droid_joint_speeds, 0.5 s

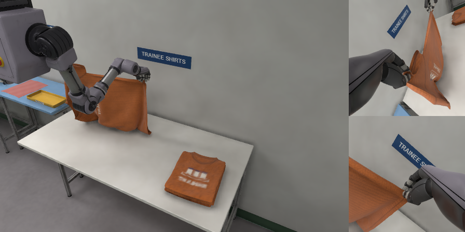R joints 14 -6 102 3 -60 -10, 605 -217 1247, 33 4 -94, 93 14 33, 0, tips 16 46 122, 22 59 125, 5 59 125, -11 54 121, -30 55 109. L joints 15 27 118 48 -91 -21, 508 302 1308, 8 1 -100, -76 65 -6, 0, tips 16 -49 120, 21 -58 126, 5 -59 126, -11 -52 121, -29 -53 109. Torso joints 800. Base. Camera -598 -1054 1900, 76 38 -53, 46 -89 2

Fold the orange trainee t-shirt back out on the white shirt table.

[-0.34, 0.04, 0.14, 0.02, -0.04, -0.01, 1.00, 0.000, 0.000, 0.000, 0.000, 0.000, 0.000, 0.000, 0.000, 0.000, 0.000, 0.000, 0.000, 0.000, 0.000, 0.000, -0.39, -0.03, 0.13, -0.07, 0.04, 0.07, 1.00, 0.000, 0.000, 0.000, 0.000, 0.000, 0.000, 0.000, 0.000, 0.000, 0.000, 0.000, 0.000, 0.000, 0.000, 0.000, 0.000, 0.000, 0.000, 0.000]
